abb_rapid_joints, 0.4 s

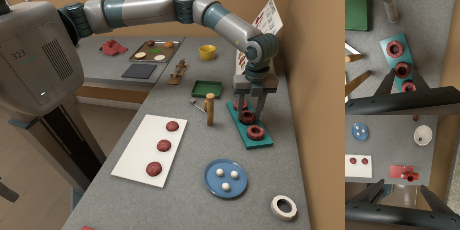R joints -14 128 22 115 -54 79 -147, 463 -408 1182, 0 0 -100, 0 -100 0, 128. L joints 91 26 -104 65 -83 78 -34, 753 221 903, 0 0 -100, 95 30 0, 52. Torso joints 712. Base. Camera 760 -346 1420, -37 64 -67, 91 40 -12
T_ROB_R: MoveAbsJ [-13.6,128.1,22.2,114.7,-54.2,79.2,-146.6], vmax, fine, tool0;
T_ROB_R: g_MoveTo 128.0;
T_ROB_L: MoveAbsJ [91.5,26.3,-104.3,65.2,-83.0,77.9,-34.5], vmax, fine, tool0;
T_ROB_L: g_MoveTo 52.1;
Set_torso [711.8];
Set_base [0.0,0.0,0.0];

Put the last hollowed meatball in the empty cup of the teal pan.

T_ROB_L: MoveAbsJ [91.0,26.1,-104.4,64.8,-83.2,77.5,-34.7], vmax, fine, tool0;
T_ROB_L: g_MoveTo 68.1;
Set_base [0.0,-0.1,0.0];
